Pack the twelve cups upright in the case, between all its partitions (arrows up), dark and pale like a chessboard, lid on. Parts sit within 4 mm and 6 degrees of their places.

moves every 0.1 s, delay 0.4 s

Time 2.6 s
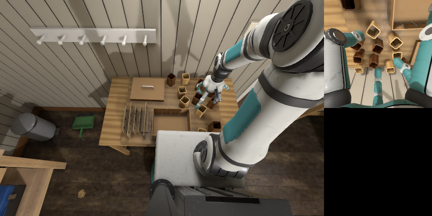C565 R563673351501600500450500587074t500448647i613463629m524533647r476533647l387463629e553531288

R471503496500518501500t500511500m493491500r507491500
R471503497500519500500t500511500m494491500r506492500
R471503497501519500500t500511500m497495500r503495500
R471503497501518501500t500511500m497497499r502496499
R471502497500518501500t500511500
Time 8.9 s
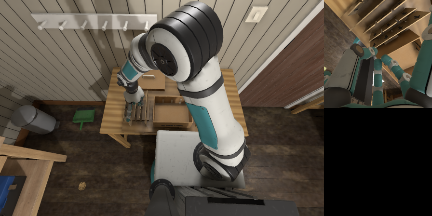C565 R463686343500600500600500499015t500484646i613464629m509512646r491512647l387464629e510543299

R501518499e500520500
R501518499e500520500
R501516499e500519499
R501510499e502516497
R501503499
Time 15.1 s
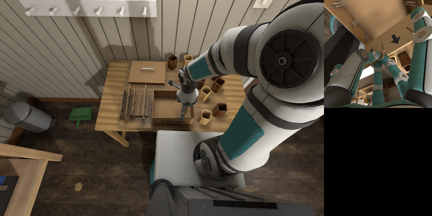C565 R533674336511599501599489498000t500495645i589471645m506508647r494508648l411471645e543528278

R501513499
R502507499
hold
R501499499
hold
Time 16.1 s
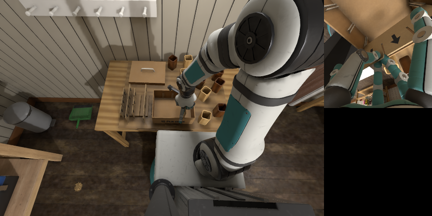C565 R533683336512599501599488498000t500495645i589471645m506508647r494508648l411471645e540531290

R501532500
R501532500
R501526499
R501517499
R501507499
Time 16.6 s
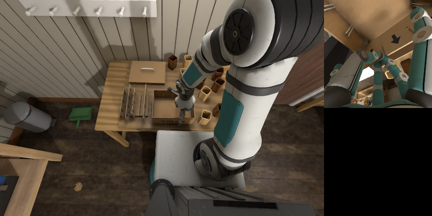C565 R533691337512599501599488498000t500495645i589471645m506508647r494508648l411471645e538534296

hold
R501499499
hold
Rt500514491m490487490r511487490
Rt500505497m496495497r504495497
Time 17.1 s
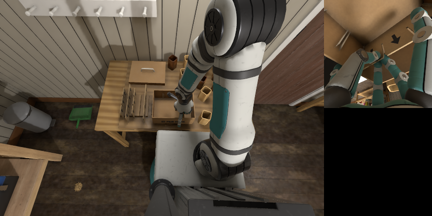C565 R533701336512599501599488498000t500495645i589471645m506508647r494508648l411471645e534541308

R501498499t500499500m500501500r500501500
hold
R501497499m500500499r500500499
R501492499t500499499m500500499r500500499
R501486499t500497499m501501499r499502499
R500477499t500493500i508497496m502503499r497504499l492497496
R497471500t500492501i513496492r498503499l485495491
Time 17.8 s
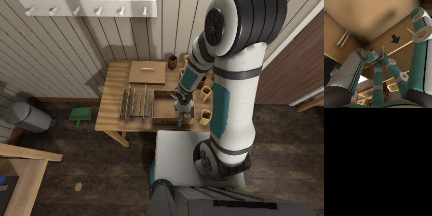C565 R533701336512599501599488498005t500493645i589471645m507510648r493510649l411471645e534541308

R482475501t500495502i513496492r499502499l484495490
R466483502500500501500i513496491r500500499l486495490
R456493504500500502500t500500501i509497493l490497492
R453501504499500503500i507498495
R452503504499500503500i505498496m500499500l496499497
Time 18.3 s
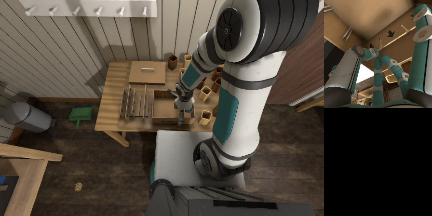C565 R532691337512599502599488498013t500487645i595469642m508512647r491512648l404469641e537535298

R452503505500500503500i504499497
R451503504500500503500i503499497
R451504504500500503500
R452503504500500503500
R452503504499500503500
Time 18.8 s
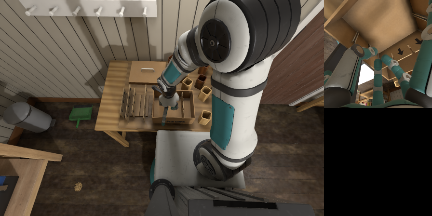C565 R509688339509600501600491498015t500485647i609465632m509513647r491512647l388464630e528536296

R452503504499500503500
R453503504500500503500
R455503504500500503500
R459502503500500503500
R468501502
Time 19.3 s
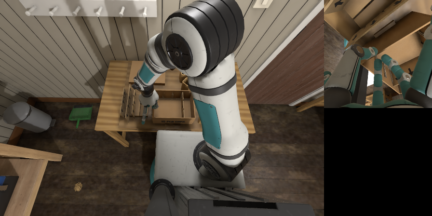C565 R481690341505600500600495498014t500485647i612464629m509512647r491512647l387464629e515542299

R479500501
R491500500
R498499500
R501499499500500501500
hold
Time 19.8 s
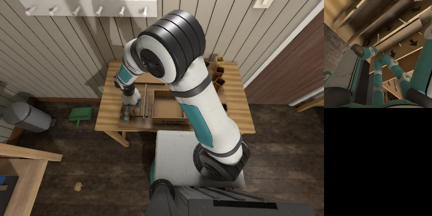C565 R457692343501600500600499498014t500485647i612464629m509512647r491512647l387464629e504549301

hold
R502505498
R502511497500500501500
R501512498
R501510499
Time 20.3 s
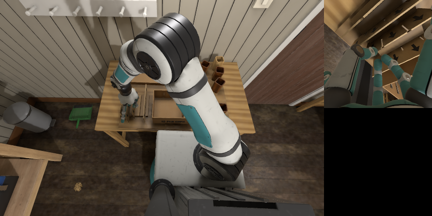C565 R454692344500600500600500498014t500485647i612464629m509512647r491512647l387464629e503550301

R501508499
R501508499
hold
hold
R501499499
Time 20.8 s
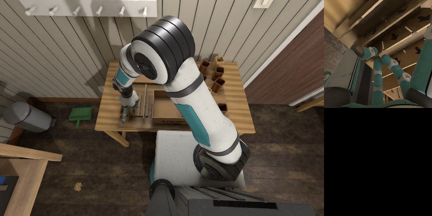C565 R454697343500600500600500498014t500485647i612464629m509512647r491512647l387464629e501553303

hold
Rt500502500m498498500r501499500
Rt500505500m496496500r503496500
Rm496496500
Rt500505500m496495499r503496500
Rt500505500m495494502r504495500
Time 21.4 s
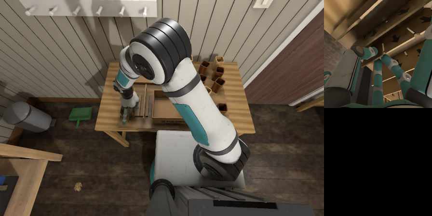C565 R454700343500600500600500498014t500485647i612464629m509512647r491512647l387464629e500554304

Rt500505500m495494501r505495501
Rt500501499m497496497r505494501
Rt500508494i499500501m492490491r506493493l501500501
Rt500517488i497501503m488484485r511487486l504501504
Rt500522484i495502504m485482483r513484482l507502506
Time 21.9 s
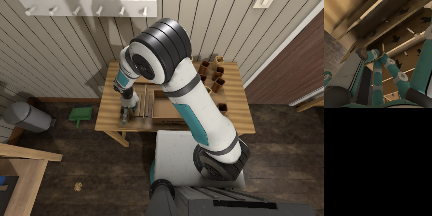C565 R454700343500600500600500498004t500491647i612464629m506508651r493508648l387464629e500554304

R501497499t500520486i494502505r513485485l507502506
R501490499i494502505m485481486r513484486l506502505
R501481499i494502505m486480486l506502505
R501469499i494502504l506502504
R503460499i494502504l504501503
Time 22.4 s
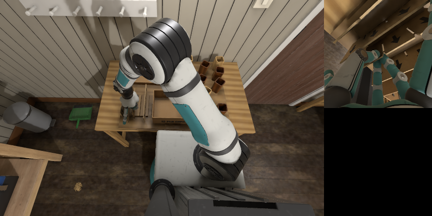C565 R455700343500600500600500498000t500493646i609465632m505506648r494506647l392465634e500554304

R510455498i493502504m486480484r513485487
R519455497500500499500i494502504l503501502
R530461496500500498500i495502503m485480484l501500501
R540471495500500498500i495501503
R547481494500500498500i495501503l500501500
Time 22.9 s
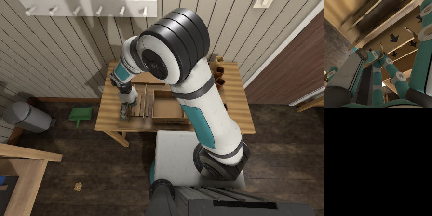C565 R456685343499600500600501498000t500493645i600468639m505506649r493506647l400467640e506547299

R550490494500500498500
R551496494500500497500i496501502r513486487
R552500494500500497500m485479483l502500501
R552502494499500497500
R552503494
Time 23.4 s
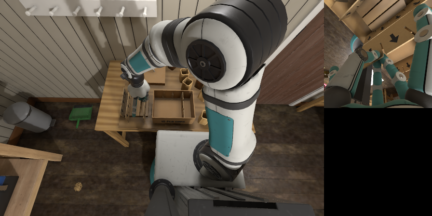C565 R475668341502600500600498498000t500493645i592470643m505506649r493506647l402468641e523534289

R549503494500500497500t499519487r513486488l502501501
R545502494
R535501496
R524501498500500498500t499519487l502501501
R512500498
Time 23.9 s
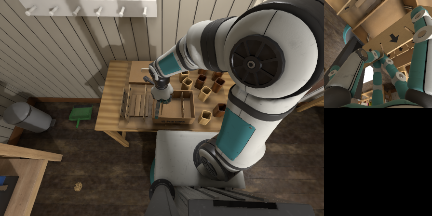C565 R504669338506600500600494498000t500493645i589471645m505506649r493506647l403469642e535530282

R504499499
Rt499519487m485478482r513487488l503500501
hold
R501500499501500500500
R501503499502500498500t499519487m484478482l502501501
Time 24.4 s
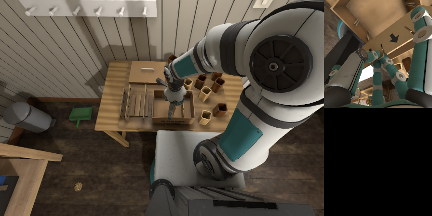C565 R517670336508600500600492498000t500493645i589471645m505506649r493506647l406470643e540528279

R501506499503499497500
R500507500503499497500
R500507500503499497500t499519487
R501509499503500497500t499518487m484477481
R501511499503500497500t499518487r513487489
R500513499t499518487
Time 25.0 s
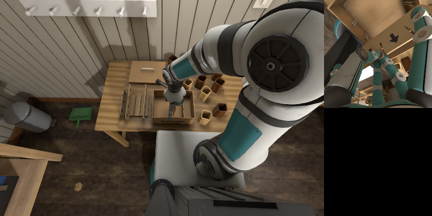C565 R518671337511599502599489499000t500493645i589471645m505506649r493507647l410471645e539529279

R500515499t499518487
R501515499t499518488
R501513500t499518488
R501507500t498518488
Rt498518488
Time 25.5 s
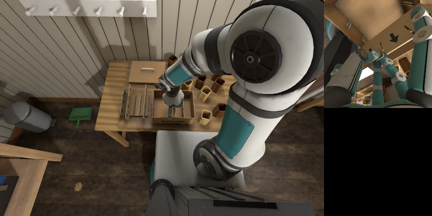C565 R518677337516598507599484499000t500494645i589471645m505506649r493507647l410471645e535530284

Rt498518488r513487489
Rt498518488m483476480
R501502499t498518488
R501512499t498518488r513488489
R501523500t498518488
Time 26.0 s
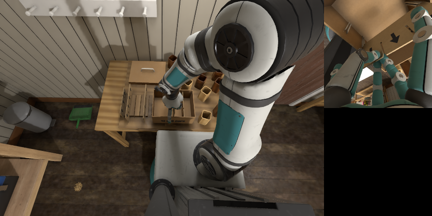C565 R518683337516598507599484499000t500494645i589471645m505506649r493507648l410471645e532532289

R500532503t498518488
R501540502t500517488m487479485r515483485
R502536501
R503526500
R504516499
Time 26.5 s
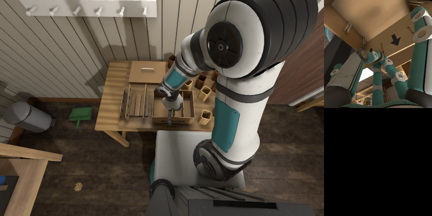C565 R517687337516598507599484499000t500496644i589471645m503507649r492508648l410471645e530534294

hold
hold
R504503499
R503498500498500500500
R503495500496501499500
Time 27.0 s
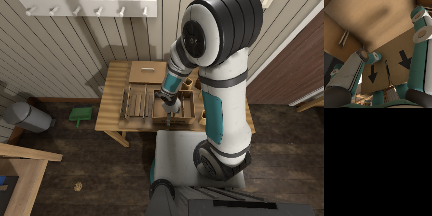C565 R517699337516598507599484499000t500498642i589471645m504509650r494509648l410471645e524541304

R501492500495501498500
R500490500495501498500
R499489500495501499500
R500488499496501499500
R501489499497501499500
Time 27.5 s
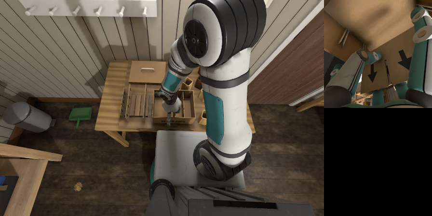C565 R517697337517598504598483499000t500497643i589471645m504508651r493509648l410471645e525540303

R500493499
hold
hold
R501499500500500500500
hold
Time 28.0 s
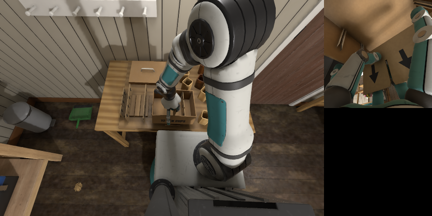C565 R517692337520598496598480499000t500498643i589471645m504509651r494509648l410471645e526539301

R501499499
hold
hold
hold
R502501502501499499500
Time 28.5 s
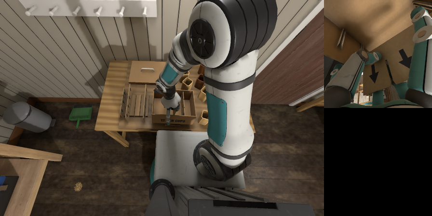C565 R517691337520598495598480499000t500498643i589471645m504509651r494509648l410471645e526538301

R502503505502499498500
R501504504503499498500
R500504501503499498500
R499504499503499498500
R499504498503500498500
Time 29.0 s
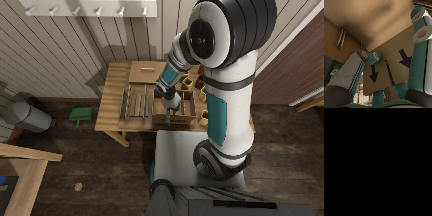C565 R517692337521598496598479499000t500498643i589471645m504509651r494509648l410471645e526539301

R501503497503500499500
R501502497504500500500
R501502496504500500500
R500503496503500500500
R500503496503500500500
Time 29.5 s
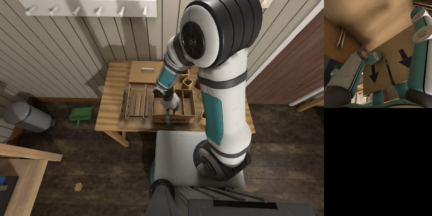C565 R517695339525597501597475499000t500498643i589471645m504509651r494509648l410471645e523541303

R501502497503500500500
R501502497503500500500
R501502497
hold
R501499499501500500500
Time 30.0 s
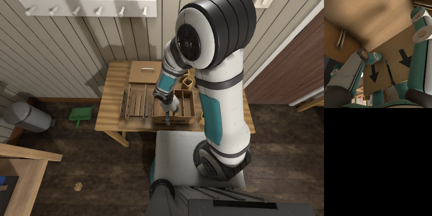C565 R517697337525596507597475498000t500498643i589471645m504509651r494509648l410471645e521541302

R501499499
hold
Rt500511492m488483488r510485489
Rt500504498m496494497r504495497
Rt500499500m500500499r500501500
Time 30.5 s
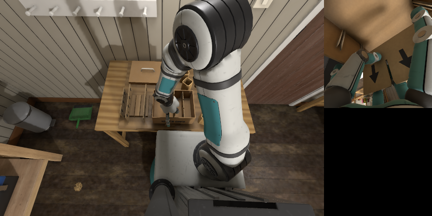C565 R517698337525596510597475497000t500498643i589471645m504509651r494509648l410471645e520541302

Rm501501498
Rr500500499
Rt500499500m500500498r500500499
Rt500497500m501502499r499501499
Rt500492501i508498496m504505498r498502499l492497496
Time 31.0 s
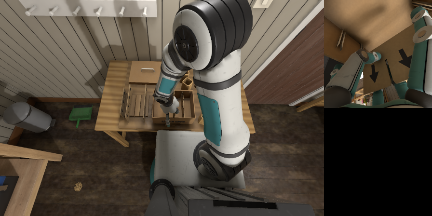C565 R517698337525596510597475497004t500496643i589471645m506510651r492511649l410471645e520541302

Rt500490502i513496492m503503498r499501499l487496492
Rt500493502i513496492m502501498l483494488
Rt500497502i512496492m500499499r500499499l485495489
Ri509497494
Ri508498494m500499500l494498495
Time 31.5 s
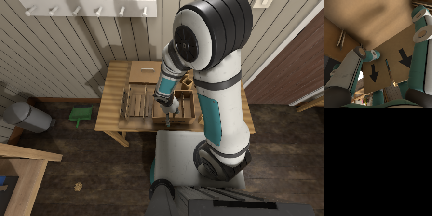C565 R517698337525596510597475497012t500490644i593470643m508513648r491513648l406470643e520541302

R501499499498500501500i506498495m500499500
R502498500496500502500
R502497500496500502500l499500499
R501497500496500502500l499500499
R501497500496500502500i501500499
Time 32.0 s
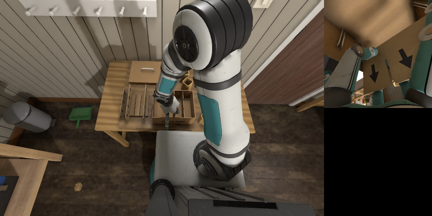C565 R517698337525596510597475497015t500486646i609465632m509513647r491513647l389464631e520541302

R501497500496500502500
R502497499496500502500
R502498499496500502500
R501498500496500502500
R501497500496500502500
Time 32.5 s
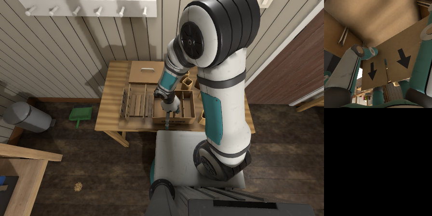C565 R517697337522598502598478499015t500486646i612464630m509512647r491512647l388464629e523541303

R502497500496500502500
R502497499496500502500
R501498499496500502500
R501497500496500502500
R501497500495500502500
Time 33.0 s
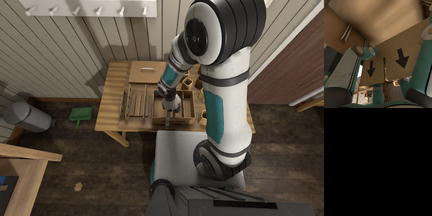C565 R517696337518598494598482501014t500486646i613464629m509512647r491512647l387464629e525541304

R501497500496500502500
R502498499496500502500
R502498499496500502500
R502497499496500502500
R501497500496500502500
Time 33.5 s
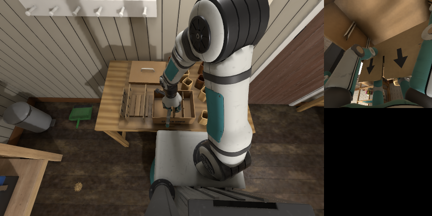C565 R517694337515598486599486502014t500486646i613464629m509512647r491512647l387464629e527541306

R501498499496500501500
R502498499496499501500
hold
R501499499500500501500
hold
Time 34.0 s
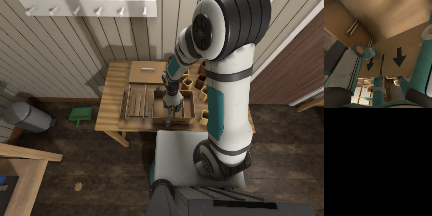C565 R517693337511597478599489503014t500486646i613464629m509512647r491512647l387464629e529542307

R501499499
Rt500501500m499498500r501498500
Rt500504500m497495500r503496500
Rr503496500
Rt500504500m496495499r504495499
Rt500504500m495494501r504495500
Rt500504500r505495501
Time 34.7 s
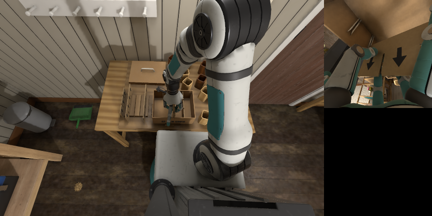C565 R518693336510596476599490504014t500486646i613464629m509512647r491512647l387464629e529542308

Rt500501499r505495501
Rt500508495i497501502m493492492r506493493l502501502
Rt500515489i494502505m489486486r511487486l505502504
Rt500520485i494502505m486484482r513484482l506502505
Rt500519487i494502505m487484485r513485485l506502505
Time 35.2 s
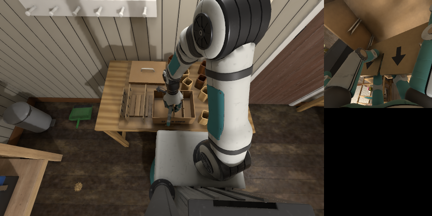C565 R518693336510596476599490504004t500491647i613464629m506507650r493508649l387464629e529542308

Ri494502505r513484486l506502505
Rt500517489i494502504m487483486l506502505
Ri494502504l506502504
Ri494502504l507502504
Ri494502504r513483486l504501502
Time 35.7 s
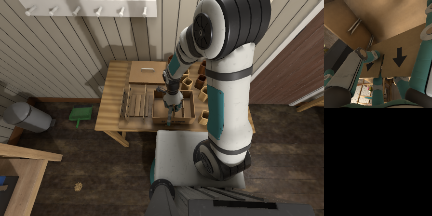C565 R518693336510596476599490504000t500494644i607466634m506506647r494507647l393466634e529542308

Rm491488491r509489491l510503505
Rl512504506
Rr509488491l512504506
Rl512504505
Rl512504504
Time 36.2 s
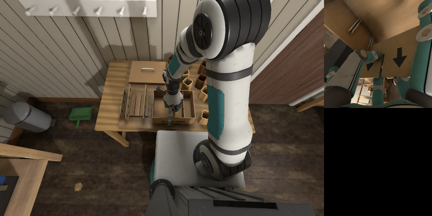C565 R518693336510596476599490504000t500494645i598468640m506506647r494507647l402468640e529542308

Rm493489493r507489493l512504504
Rl513504503
Rt500515490l511503502
hold
hold
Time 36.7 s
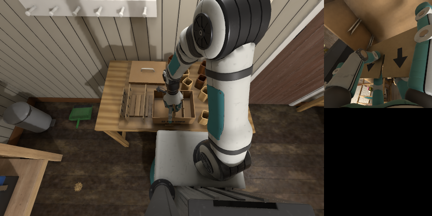C565 R518693336510596476599490504000t500495644i595469642m506508648r494508647l419474648e529542308

Ri507498495l487496497
Ri508497494l487496497
Ri508497494l487496497
Ri509497493l488496496
Ri509497493l488496495
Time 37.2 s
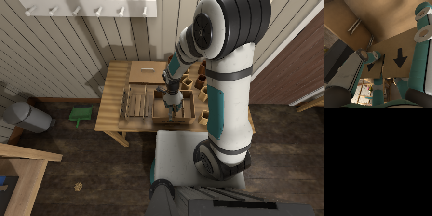C565 R518693336510596476599490504001t500495644i595469642m506508648r494509648l433478651e529542308

Ri507498494l488496495
Rl488496494
Rl488496493
Rl489497493
hold
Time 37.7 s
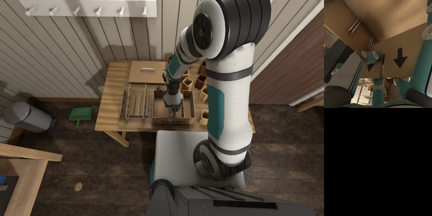C565 R518693336510596476599490504001t500495644i609465632m506508648r494509648l412471645e529542308

hold
R501496500498500500500
R501494500497501500500
R501493500496501500500
R501493500496500500500
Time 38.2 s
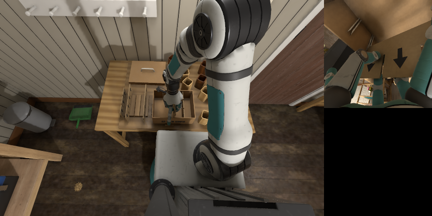C565 R518693336510596476599490504001t500495644i611464630m506508648r494509648l397467636e529542308

R500494500497500499500
R500494499498501498500
R500495499498502497500
R500496500498502497500
R500497500499501497500
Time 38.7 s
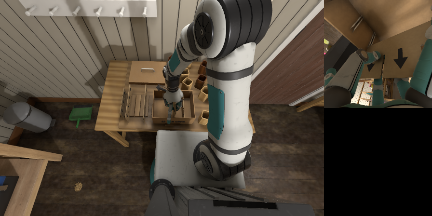C565 R518690337510595470599490504001t500495644i611464630m506508648r494509648l396467636e530542309

R500497499499501498500
R500498499
R501499500500500499500
R501499499
hold
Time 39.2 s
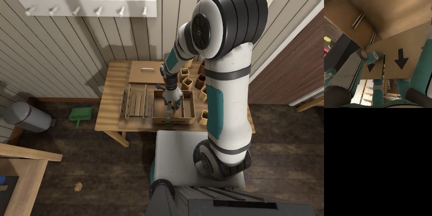C565 R517688337515593466599485502001t500496644i611464630m506508648r494509648l396467636e529543309

hold
hold
R501499499500500499500
R500500499500499498500
R500500499501498497500
R500500499501498497500
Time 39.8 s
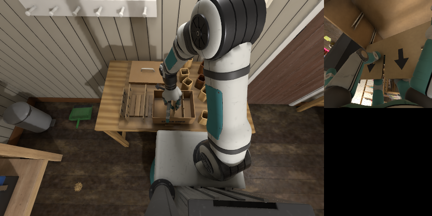C565 R517688337516593466599484501001t500496644i611464630m506508648r494509648l396467636e528543309

R501500499500498497500
R501500499500498497500
R500500499500499497500
R500500499501499498500
R500500499501499499500
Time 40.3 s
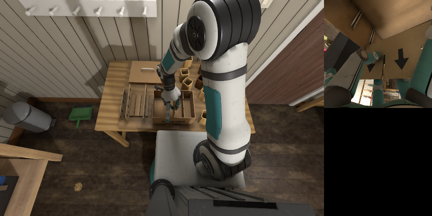C565 R517688337521592467598479504001t500496644i611464630m506508648r494509648l396467636e527543309

R501499499
hold
hold
R501503499
R500508499
